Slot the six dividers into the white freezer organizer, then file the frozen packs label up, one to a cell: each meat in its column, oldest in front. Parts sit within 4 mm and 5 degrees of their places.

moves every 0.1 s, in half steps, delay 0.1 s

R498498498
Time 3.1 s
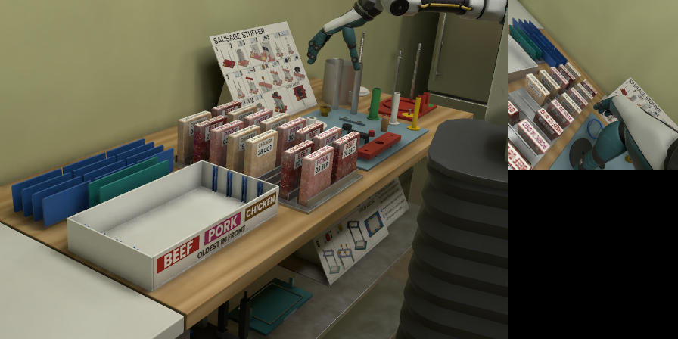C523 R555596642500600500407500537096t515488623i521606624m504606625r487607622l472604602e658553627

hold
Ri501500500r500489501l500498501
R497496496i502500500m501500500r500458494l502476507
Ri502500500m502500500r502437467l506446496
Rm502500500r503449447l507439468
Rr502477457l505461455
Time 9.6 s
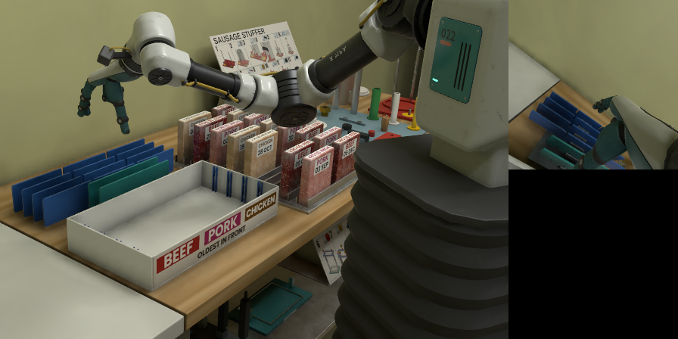C523 R430613557493600505418491556096t515488623i523606624m506606625r490540566l479539560e525598564

R489514520t500512501i500485501m500488500
R477528538t500513501i501487500m500488500
R467540551t500512500i501489500m500488500
R461548563t500513500i500488500m500488500
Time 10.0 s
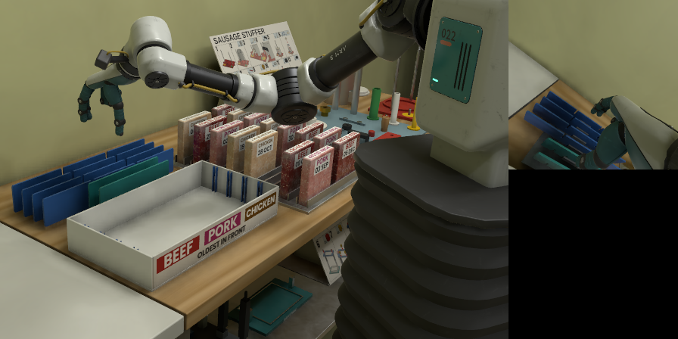C523 R426618563493600504418492556075t515501624i524590625m506593625r490540566l479539560e525597566

R458552567t500512500i500488500m500488500
R458552567t500511500i500488500m500488500
R459550565t500510500i500488500m500488500
R466544556t500509500i500488500m500488500
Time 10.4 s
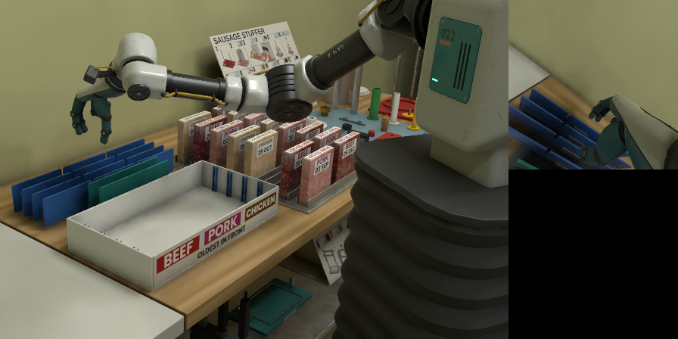C523 R417630577493600504418492556045t515516624i524574626m506577625r490540566l479539560e520595563

R472536545t500509500i500489500m500488500
R482524529t500510500i500494500m500489500
R489512518t500511500i500496500m500494500
Rt500502499i500497499m500498499
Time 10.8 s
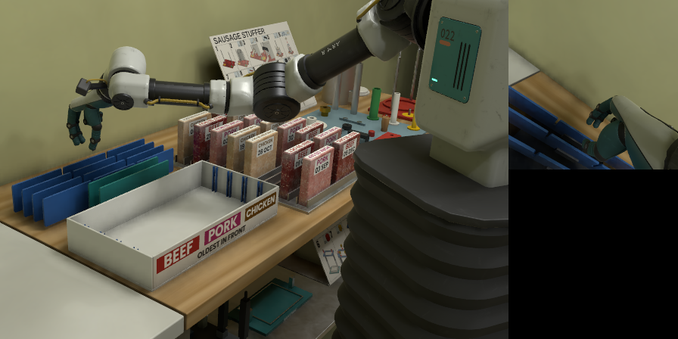C523 R411637586493600504418492556020t515527625i524562626m506563626r490540566l479539560e516594559

Rt501510497i499493498m500494498r500500498l500500498
R504496497502500500500t500503499i499498499m500498499r500500499l500499500
R504496499t501512497i499496499m500495498r500500498l500500498
Rt501517495i499493498m500493497r500500497l500500497
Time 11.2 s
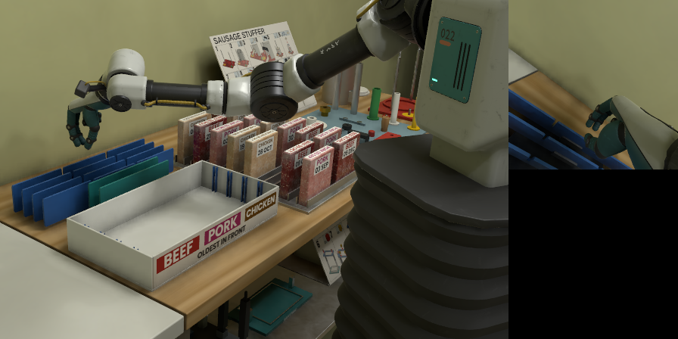C523 R411638587493600505418491556008t516535623i523557624m506559624r490540565l479539559e515594558

Rt499497501i501503501m500502501r500500501l500500501
Rl500500502
R502504498t499489504r500500502l500500502
R502520498m500502501r500500501
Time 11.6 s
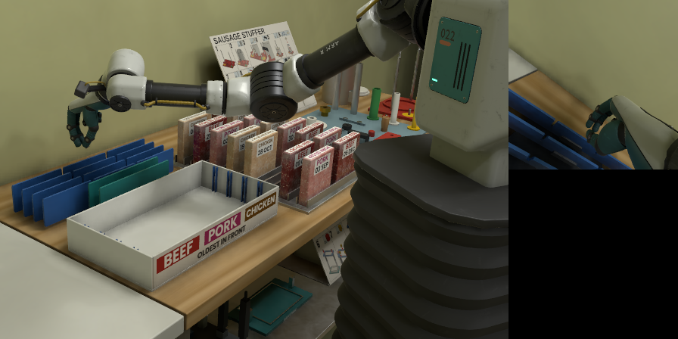C523 R411638587493600505418492556006t515538623i524558625m506559624r490540565l478539559e515594558

R504534497
R504540497
R504538499
R504530497
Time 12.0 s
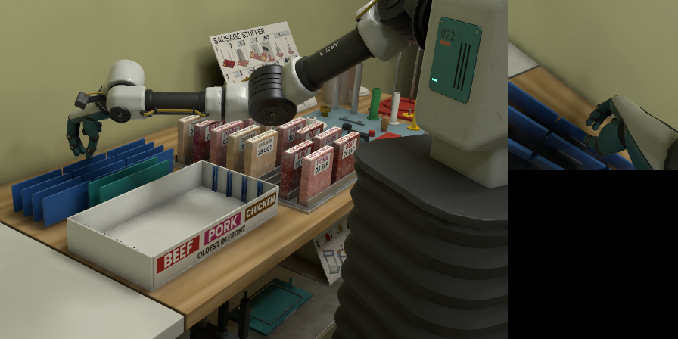C523 R411646587493600505418492556013t515533625i524560625m506561625r490540566l478539559e514595555

R504516499
R504504497
hold
hold
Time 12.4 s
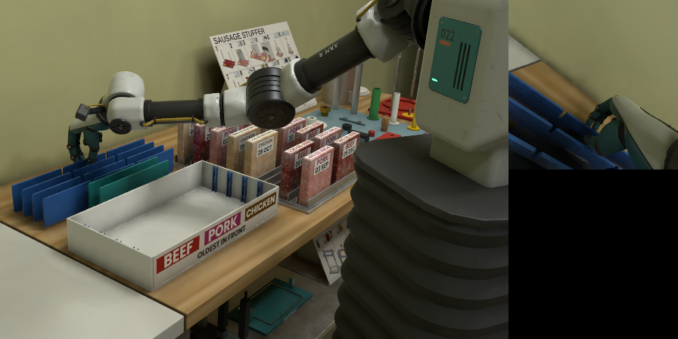C523 R411650587493600505418492556013t515533625i524560625m506561625r490540566l478539559e514596553

hold
hold
hold
R504494499
R504494501
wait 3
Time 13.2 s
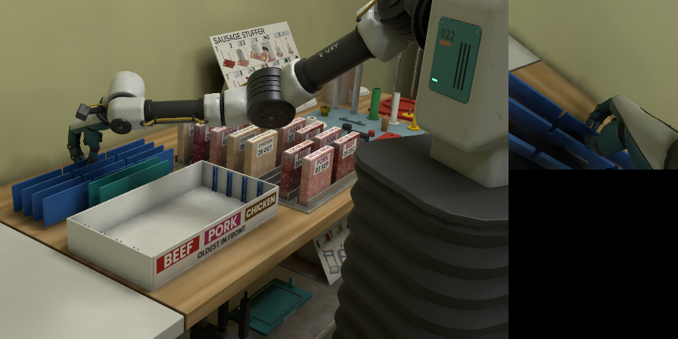C523 R411650587493600505418492556013t515533625i524560625m506561625r490540566l478539559e514596554

Rt500507499i500496500m500495500
hold
Rt500506500i500495500m500495500
Rt500504500i500495500m500495500
Rt500499500i500495500m500495500
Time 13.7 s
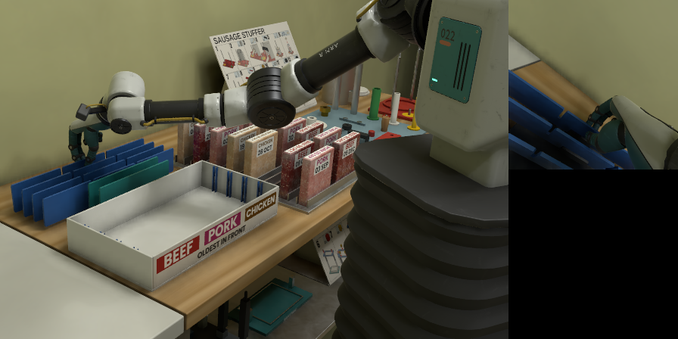C523 R411650587493600505418491556002t515538625i524555626m506555626r490540566l478539559e514596554

R502496498t500502499i499499499m500499499
Rt501512496i498497498m500497497r500500499l501500499
Rt503522492i498494497m499494496r500500497l501500497
Rt503525489i498490496m499490494
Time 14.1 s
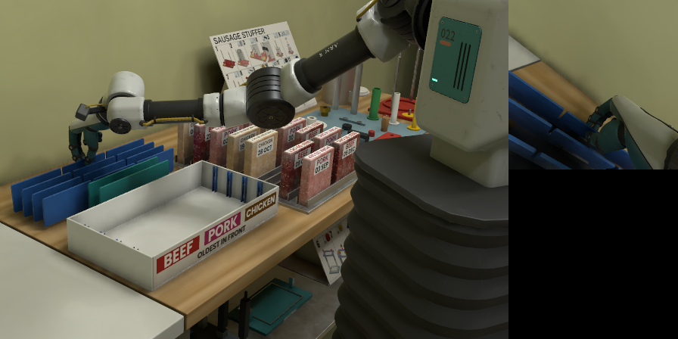C523 R411650587493600505418492556000t515540624i523554625m506554625r490540565l479539558e513595553

Rt503523490i498489496r500500497
R504494499m500489494r500500497l501501498
R504492499l501501498
R504484497r500500497l500500498
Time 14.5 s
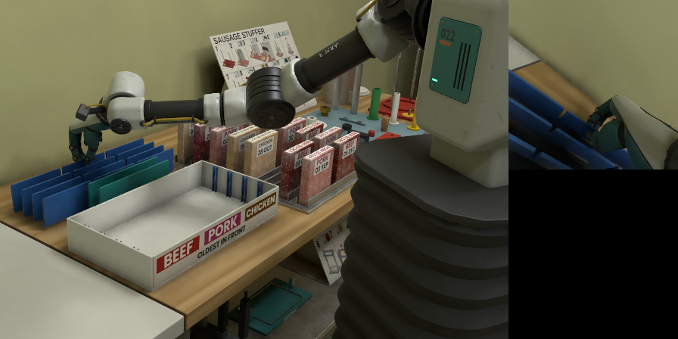C523 R411650587493600505418492556000t515541624i524554625m507554625r490540561l479540555e514596554

R506472497r500500497l500500498
R506452497
R506428499r500501498l500501498
R504412497
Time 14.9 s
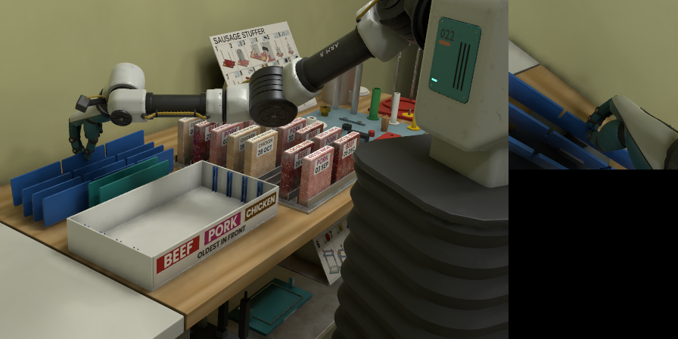C523 R411641587493600505418491556000t515541624i524554625m508554625r490540559l479540553e516595558

R506406497
R515422490r500501498l500501499
R531446477
R553470460
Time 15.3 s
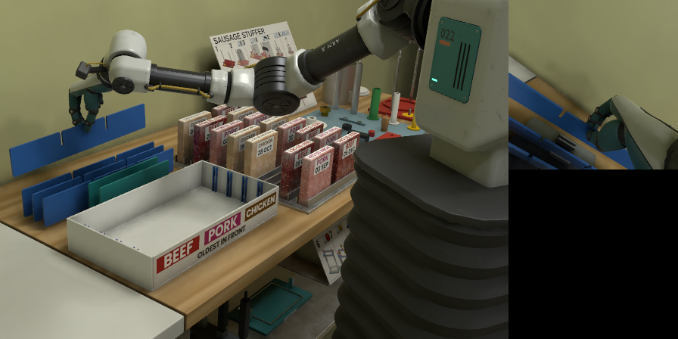C523 R414626585493600505418491556000t515541624i524554625m508554625r490541557l478542551e518592565

R572486443r499502499
R587496432502502498500
R592498427
R590498428
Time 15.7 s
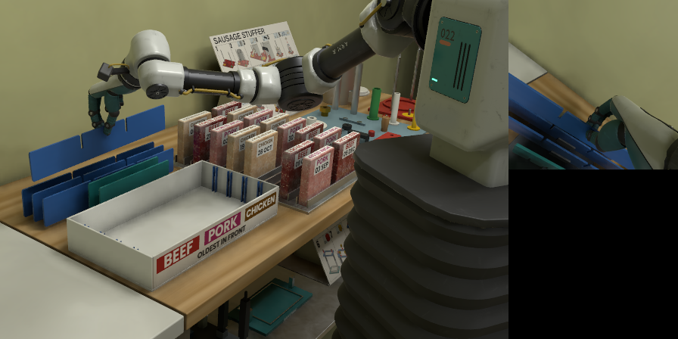C523 R430624572493600507418490557000t515541624i524554625m508554625r490543556l478542551e531593576

R590500428500500498500
R588500428
R586500428
R577502436500500498500
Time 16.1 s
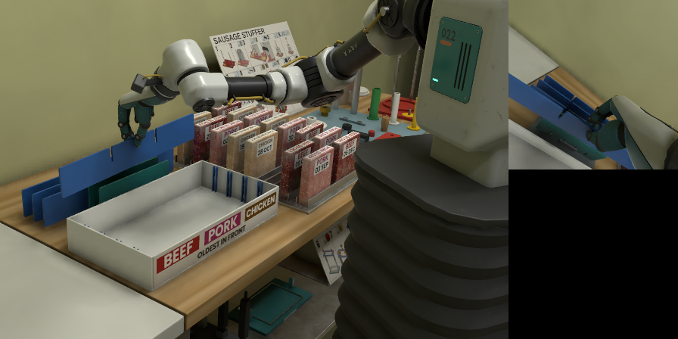C523 R449625557493600507418490557000t515541624i524554625m508554625r490543556l478542551e541594580

R563506448
R541512465
R521520481502500498500
R507518491
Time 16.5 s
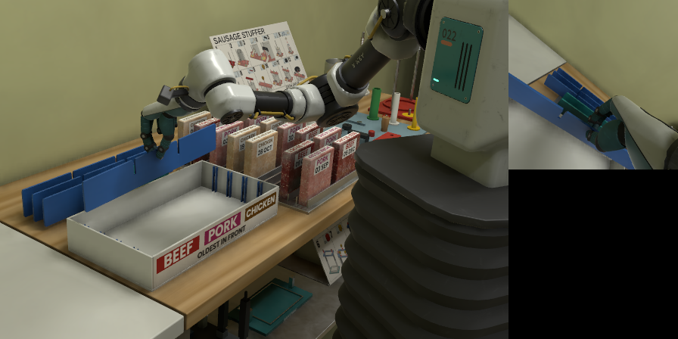C523 R458628549494600507418491557000t515541624i524554625m508554625r490543556l478542551e547603574

R501508494500500498500
hold
R500496498
hold
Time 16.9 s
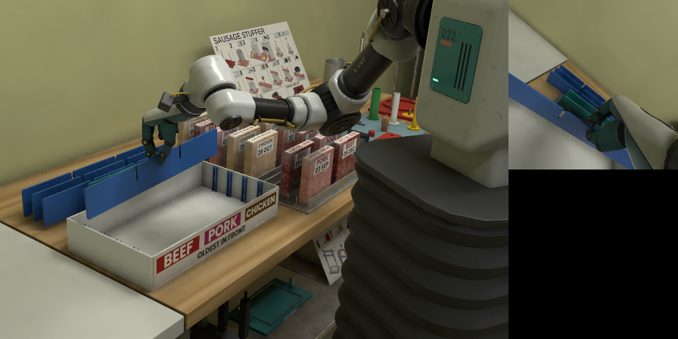C523 R458629549495600507418492557000t515541624i524554625m508554625r490543556l478542551e548604573

Rr500498501
hold
Rr500498501
Rr500498501
Rr500498501
Rr500498501
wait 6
R497498496
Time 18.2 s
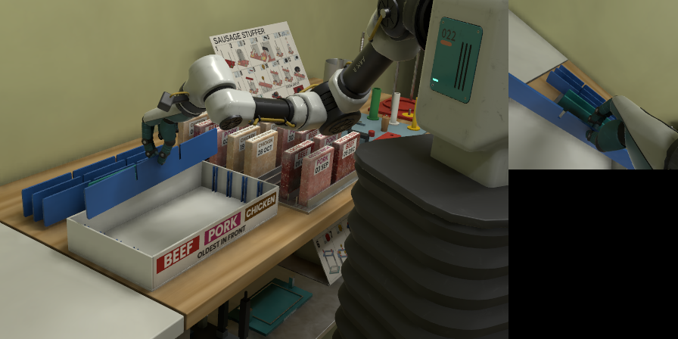C523 R458629549495600507418492557000t515541624i524554625m508554625r490538558l478542551e548604573

hold
hold
R499498496
hold
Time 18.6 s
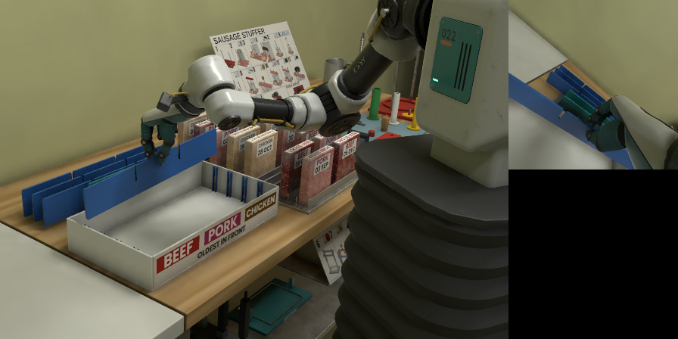C523 R458629549495600507418492557000t515541624i524554625m508554625r490538558l478542551e547605572

hold
R502500498501502504500
R504504497
R504508497501502504500
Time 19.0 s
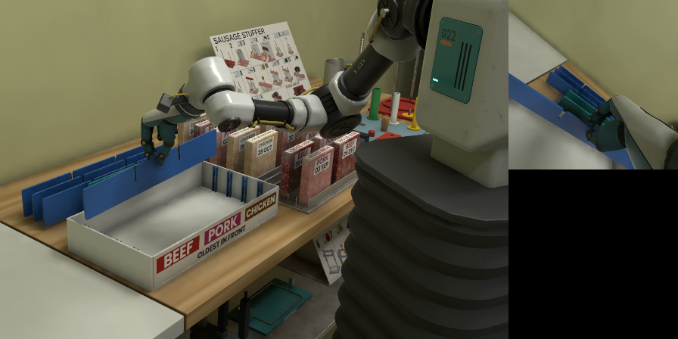C523 R458630549493600507419490558000t515541624i524554625m508554625r490538558l478542551e548606571

R502508498503500506500
R502510498503500504500
R502514498
R500516498
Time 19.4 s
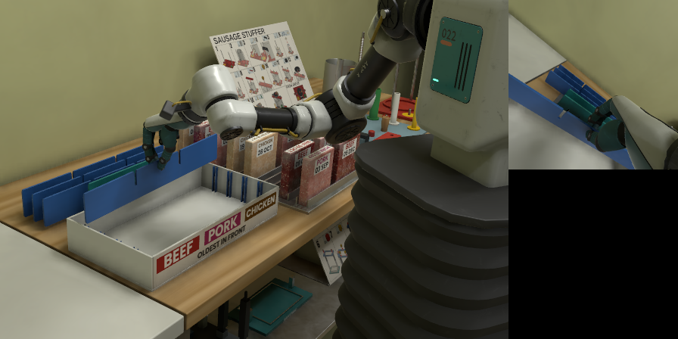C523 R458633549491599508419488558000t515541624i524554625m508554625r490538558l478542551e551608569

R499514496
R499508494
hold
R499500496498500502500
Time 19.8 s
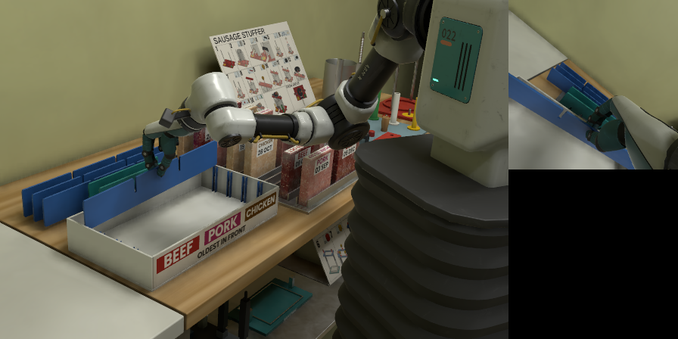C523 R458635548491599509419488558000t515541624i524554625m508554625r490538558l478542551e552610567

R500504498496500503500
R502504500496500503500
R502504500496500503500
hold
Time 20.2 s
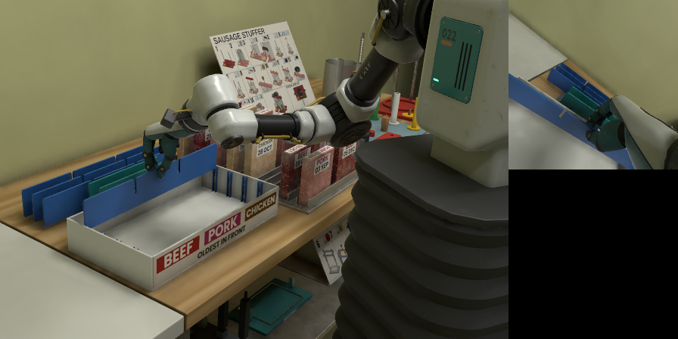C523 R458637549489599506420488558000t515541624i524554625m508554625r490538558l478542551e553609570

hold
hold
R500506498
R500518500
R502536500
